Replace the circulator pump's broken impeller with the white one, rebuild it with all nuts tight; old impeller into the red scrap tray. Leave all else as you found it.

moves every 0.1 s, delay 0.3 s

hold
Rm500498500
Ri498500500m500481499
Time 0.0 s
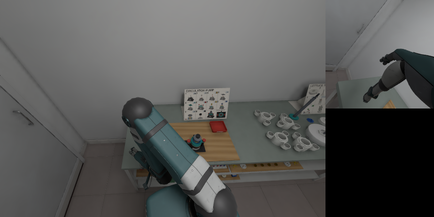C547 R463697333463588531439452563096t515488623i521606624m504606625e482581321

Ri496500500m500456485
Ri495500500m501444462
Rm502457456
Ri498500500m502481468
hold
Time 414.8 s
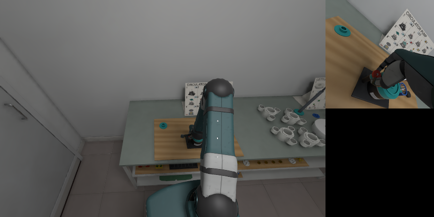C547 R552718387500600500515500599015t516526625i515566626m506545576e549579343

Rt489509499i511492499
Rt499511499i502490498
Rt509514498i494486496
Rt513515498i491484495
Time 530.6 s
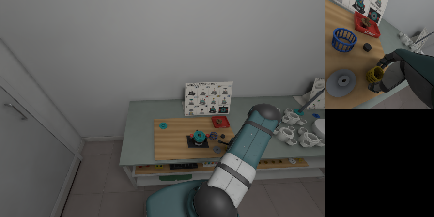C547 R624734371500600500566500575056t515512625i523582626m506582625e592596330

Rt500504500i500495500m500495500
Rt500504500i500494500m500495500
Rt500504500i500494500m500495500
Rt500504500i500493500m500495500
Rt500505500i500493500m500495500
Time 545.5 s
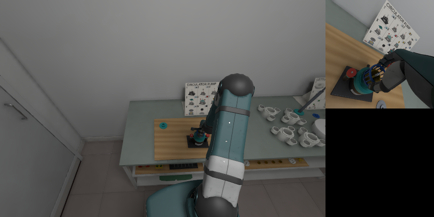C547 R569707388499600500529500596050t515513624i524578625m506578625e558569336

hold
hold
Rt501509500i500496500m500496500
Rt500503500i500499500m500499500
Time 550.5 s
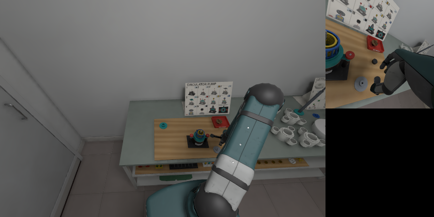C547 R603713372499600500557500582016t517525606i517568607m506544573e578573329

R501525499
R501521500
R500516500
R499512500
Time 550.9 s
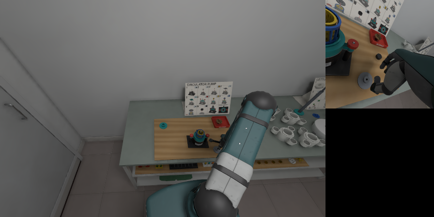C547 R604725371500600500557500582016t517526606i517568607m506544574e582584333

R500507500
hold
hold
R500500499
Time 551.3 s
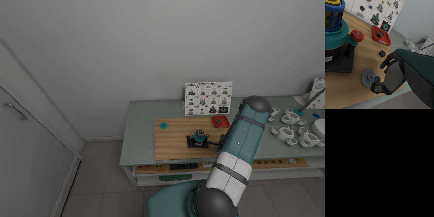C547 R604731371500600500557500582016t517526606i517568607m506544574e584591335

hold
R500504499500500500500
R500511499
R500518499
R500522500
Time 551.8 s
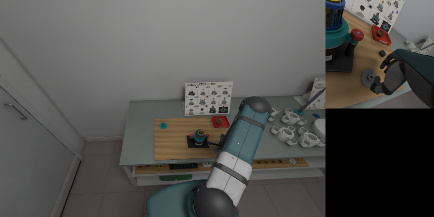C547 R604732371500600500557500582016t517526606i517568607m506544574e584592335

R500521500
R500516500
R500509500
R500503500
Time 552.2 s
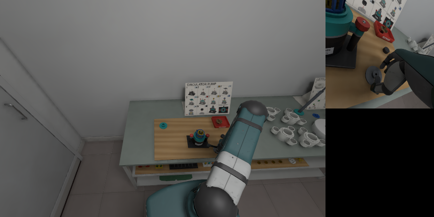C547 R604740371500600500557500582016t517526606i517568607m506544574e585598337

hold
hold
hold
Rt500505500i500496500
hold
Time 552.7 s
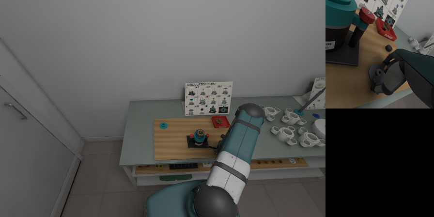C547 R604743371500600500557500582016t517526606i517568607m506544574e586603337

Ri500496500
Ri500496500
Ri500496500
Rt500497500i500496500
Rt500499499i500499499
Rt500501499i500499499m500500497
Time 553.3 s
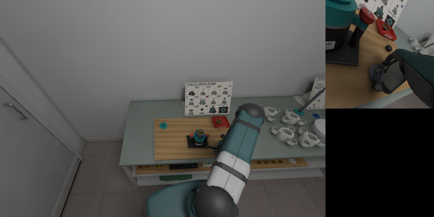C547 R604743371500600500557500582009t517530606i518564607m506544574e586603337

hold
Rt501503500i500498500m500500497
Rm500500497
Rt501503499m500500497
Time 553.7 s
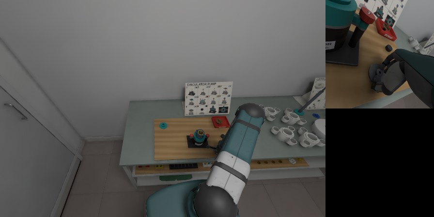C547 R604743370500600500557500582009t517529606i518562607m506544572e586603337

Ri500497499m500500497
Rt500503499m500500497
hold
hold
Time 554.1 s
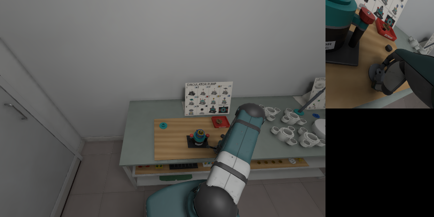C547 R604743371500600500557500582008t518531606i518562608m506544569e586603337

R500496500
R500488500
R500477500
R500466500
R500459500
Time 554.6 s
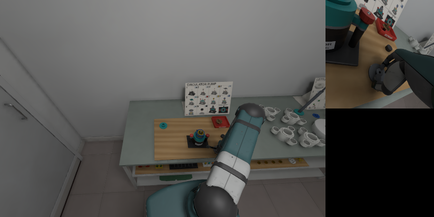C547 R604742370500600500557500582007t518531606i518562608m506544566e586602337

R499455501
R495453503500499500500
R488452506500497500500
R479456510500495500500
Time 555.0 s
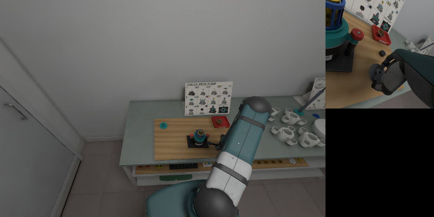C547 R604729370500600500557500582007t518531606i518562608m506544566e584589335

R469464515500492500500
R461475520499490500500
R456485523499488501500
R454492524500488501500
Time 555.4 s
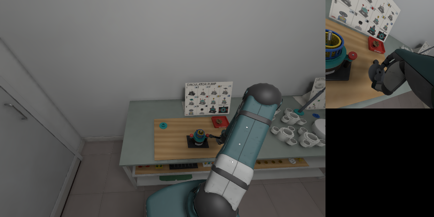C547 R599709373500600501554499584007t518531606i518562608m506544566e576571329

R455497523500489500500
R461500519500491500500
R471501514500493500500
R482500509500496500500
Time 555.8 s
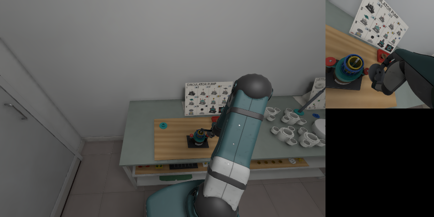C547 R582702381500600500540500592007t518531606i518562608m506544566e564565330

R491500504
hold
hold
R499500500500500500500
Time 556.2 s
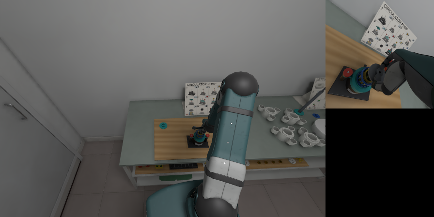C547 R571702388500600500529500596007t518531606i518562608m506544566e558565333

hold
R500500500
R501503500
R501507500
R500508500
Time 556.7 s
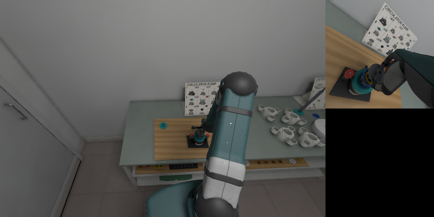C547 R570702388500600500529500596007t518531606i518562608m506544566e557565333

R500507500
hold
hold
hold
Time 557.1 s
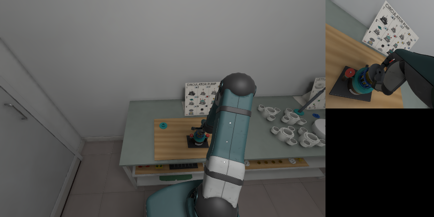C547 R570704388500600500529500596007t518531606i518562608m506544566e558567334

R500505500
R500511500
R500511500
R500508500
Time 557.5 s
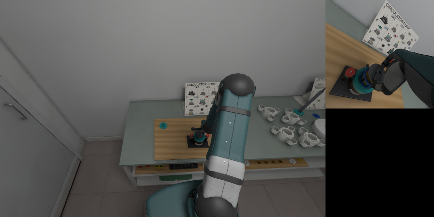C547 R570705388500600500529500596007t518531606i518562608m506544566e558568335

R500504500
hold
hold
Rt500501500i501498499
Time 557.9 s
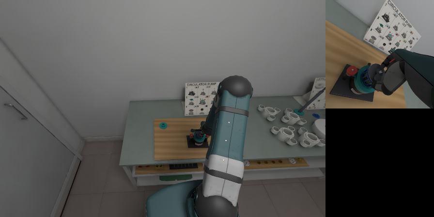C547 R570709388500600500529500596007t518531606i518562608m506544566e558571337

Rt499500500i500499500
Rt500498500i500502500
Rt500495501i499505500
Rt500495500i499505500
hold
Ri500503500
hold
R500496500
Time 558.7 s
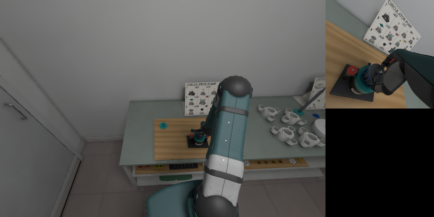C547 R570709388500600500529500596013t518527607i517566607m506544566e558572337

R500489500
R500482500m500500503
R500475500m500500505
R500475500m500500506
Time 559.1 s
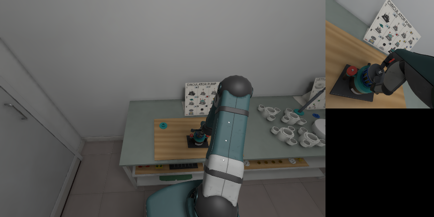C547 R570708388500600500529500596016t518525606i517569607m506544566e558571337

R500480500m500500505
R500488500
R500495500m500500502
hold
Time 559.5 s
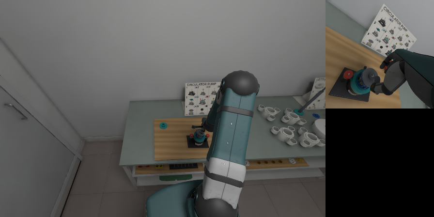C547 R570699388500600501529499596016t518525606i517569607m506544571e557564332

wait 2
Rt500498504i499503506
Rt500488513i497515515
Rt500475517i498528516
Rt500468512i499531509
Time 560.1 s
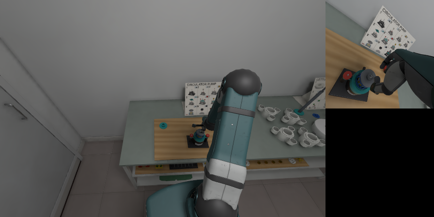C547 R570697388500600500529500596016t517525607i517569608m506544574e556561330

Rt500474504
Rt498486500i501509499
Rt498494499
hold
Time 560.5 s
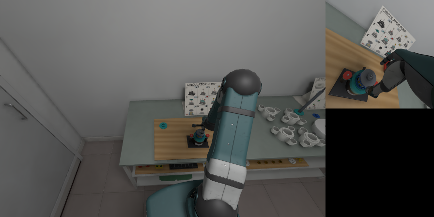C547 R570697388500600500529500596060t518497624i515601625m506544574e556561330

Rt499502501i500499501
R506500501500501500500t500515502i500489502
R515500503500503500500t500515501i500489501
R527500506500506500500t500512500i500488500
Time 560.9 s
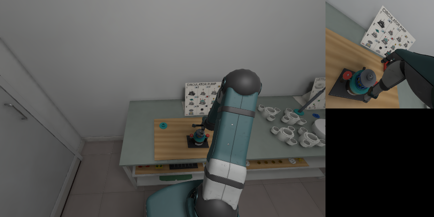C547 R570697388500600500529500596072t516488623i515606624m506544574e556561330

R539500508500508500500t500509500i500494499
R547500510500509500500t500512500i500491499
R551500510500509500500t500512500i500488500
R552502510500509500500t500504500i500488500
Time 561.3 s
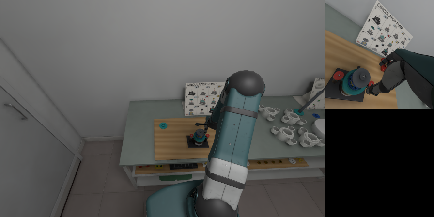C547 R578697390500600500535500594049t516503624i515591626m506544574e559562330

R552506510500508499500t500503500i500495500
R550513510500507499500t500502500i500497500
R547521509501507499500
R540531507501506500500t500499500i500498500
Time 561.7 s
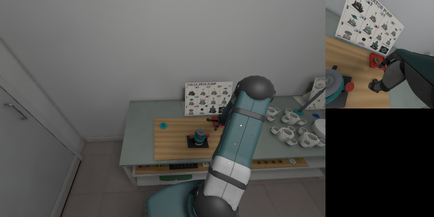C547 R598697394499600500547500588033t516514625i515579625m506544574e568567330

R532540505500504500500t500504499i500494499m500500498
R523544503500503499500t500500499i500499500m500500501
R514545502t500501500i500501500m500500501
R507538501501501499500m500500501
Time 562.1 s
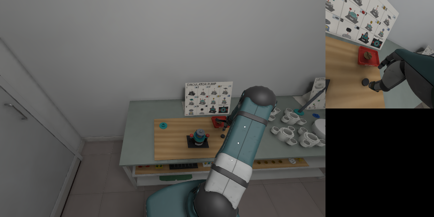C547 R616708398499600500555500584030t515515625i515577625m506544574e578578332

R503528500
R501516499
hold
hold
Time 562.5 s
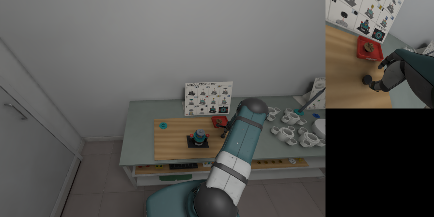C547 R622725399500600500557500582029t515516624i515577625m506544574e584595336

R499501500
R499508500
R500515499
R500520499
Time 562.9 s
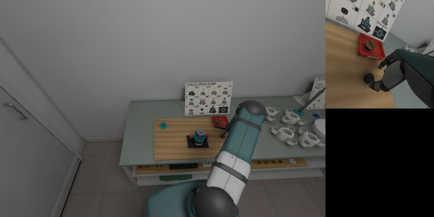C547 R622728399500600501557500582029t515516625i515577625m506544574e585598337

R500522500
R500519500
R500513500
R500506499
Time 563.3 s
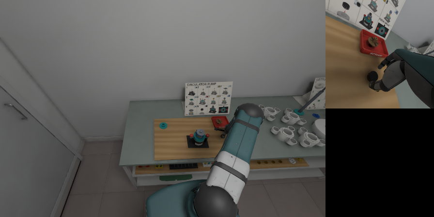C547 R622734399500600500557500582029t515516625i515577625m506544574e585603338

hold
hold
hold
Rt500506500i500496500
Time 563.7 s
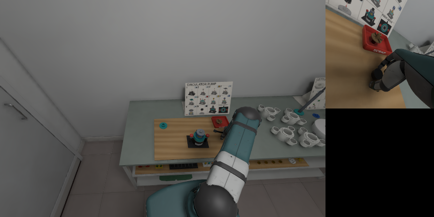C547 R622739399500600500557500582029t515516625i515577625m506544574e586609339

hold
Ri500496500
Rt500505500i500496500
Rt500504500i500496500
Rt500504500i500496500
Rt499505500i499496500
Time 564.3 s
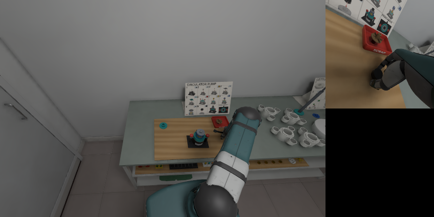C547 R622739399500600501557499582022t516521625i516573625m506544574e586609339

Rt499505500i499496500
Rt500502499i500498499
Rt501505498i501494498m500500498
Rt501509497i502490497m500500497
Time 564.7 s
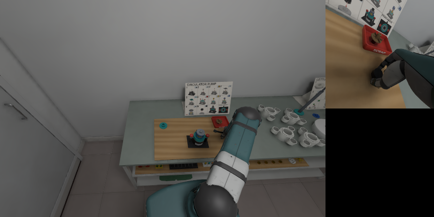C547 R622739399500600501557499582017t516525625i515570625m506544574e586609339

Rt501510497m500500497
Rm500500497
Rm500500497
Rm500500497
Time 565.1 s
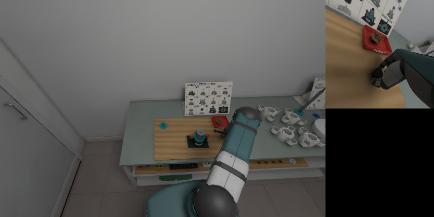C547 R622739399500600501557500582015t515526624i515568625m506544573e586609338

Rt500509498m500500497
hold
Rm500500497
hold
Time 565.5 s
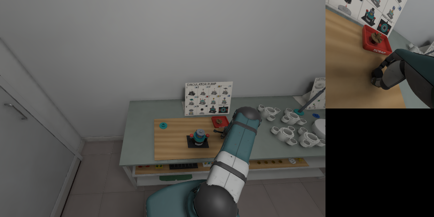C547 R622739399500600501557499582014t516527624i516568625m506544568e586609339

Rm500500497
R500495500
R500487500
R499476500t501509498m500501499
R499466500
R498457500
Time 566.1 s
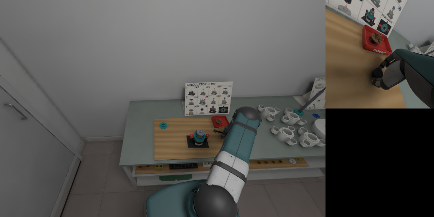C547 R622738399500600501557499582014t515527624i516568625m506544564e586608338

R495451499
R488450498499498500500
R479452496499497500500
R470459494499496500500
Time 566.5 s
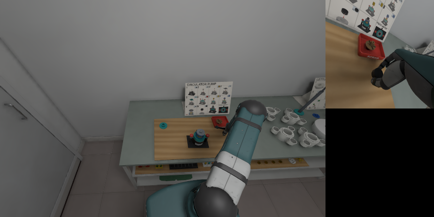C547 R622725399500600501557499582015t516527624i516568625m506545563e584596337

R461467492500495501500
R454477491500493501500
R449486490499492500500
R447493490499491500500
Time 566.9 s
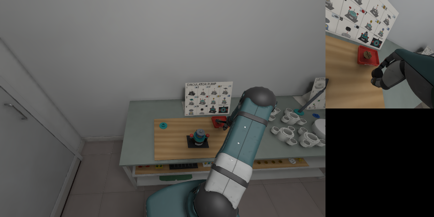C547 R614705397500600501553499585015t516527624i516568625m506545563e577577332

R446497490500491501500
R447500491500491501500
R450501491499491501500
R458500493499492500500
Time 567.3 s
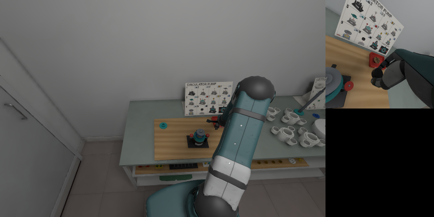C547 R594698393501600501543499590015t516527624i516568625m506545563e567566330

R468500495500494500500
R480500497500497501500
R491500499500499501500
hold
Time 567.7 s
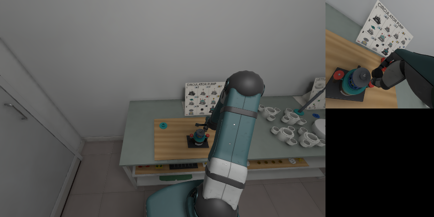C547 R574698389500600500532500595015t516527624i516568625m506545563e559563330

hold
hold
hold
R500505500
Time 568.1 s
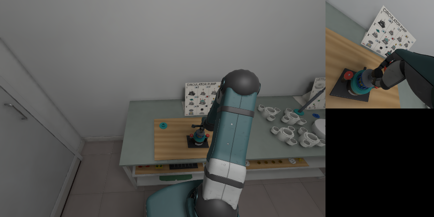C547 R569698388500600501529500596015t516527624i516568625m506545563e556562331

R500509499
R501510499
R501508499
R500505500
hold
